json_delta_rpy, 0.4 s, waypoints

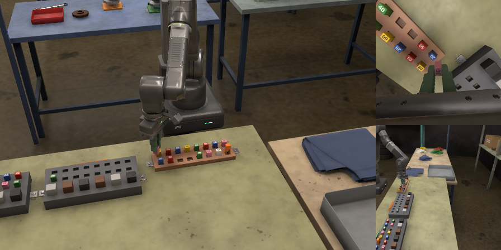R 434 -200 100, 0 0 -100, 77 -63 0, 12. Base. Camera 1478 -339 971, -78 18 -60, 23 97 0

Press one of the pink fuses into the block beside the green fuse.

{"arm": {"position": {"x": 5.5, "y": -92.4, "z": -0.3}, "rotation": {"roll": -0.1, "pitch": 0.1, "yaw": -43.1}, "grip": 0.00}}
